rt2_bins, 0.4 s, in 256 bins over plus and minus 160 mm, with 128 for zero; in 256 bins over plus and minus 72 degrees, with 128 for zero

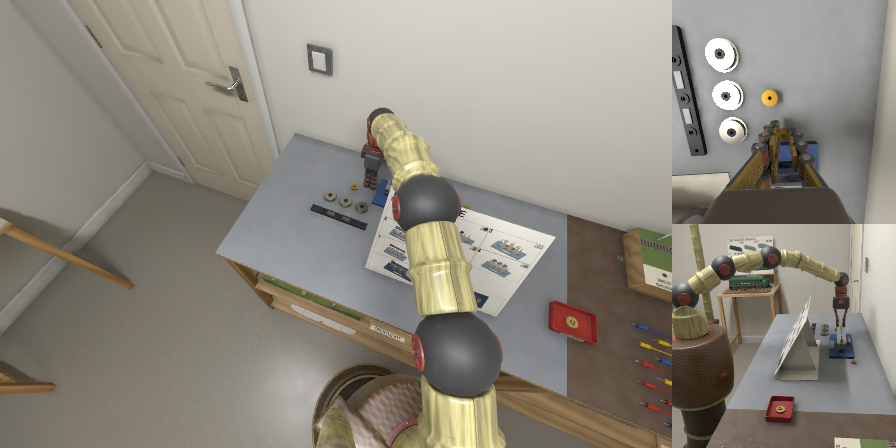R 595 591 44, 0 0 -100, 94 33 0, 14. Base. Camera 28 247 884, 36 33 -87, 68 -73 0

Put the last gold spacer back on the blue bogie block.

0 139 96 179 128 128 128 239 128 128 128
